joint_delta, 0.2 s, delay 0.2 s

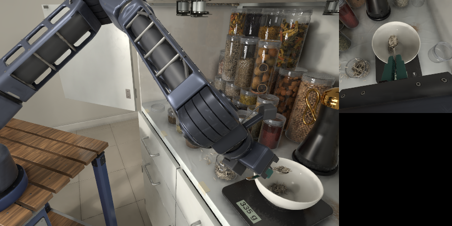R joints 119 -52 104 113 106 64 67, 887 109 127, 54 43 -72, 74 -66 16, 6. Camera 818 -293 453, -33 83 -46, 93 37 0

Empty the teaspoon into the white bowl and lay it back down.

R462440453453401436504494
